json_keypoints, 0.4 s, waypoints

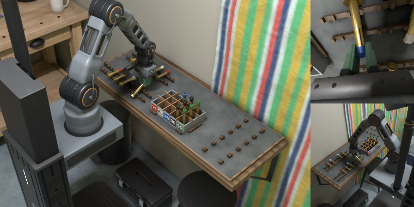R 446 66 69, 0 0 -100, 1 100 0, 15. Base. Camera -535 -1077 1216, 51 56 -65, 74 -67 1
{"arm": {"points": [446.1, 66.1, 189.3, 445.5, 48.1, 69.3, 446.0, 83.6, 69.3]}, "base": [0.0, 0.0, 0.000]}

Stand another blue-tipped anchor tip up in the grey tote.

{"arm": {"points": [379.3, 66.6, 220.2, 378.2, 49.2, 100.2, 378.7, 83.6, 100.2]}}
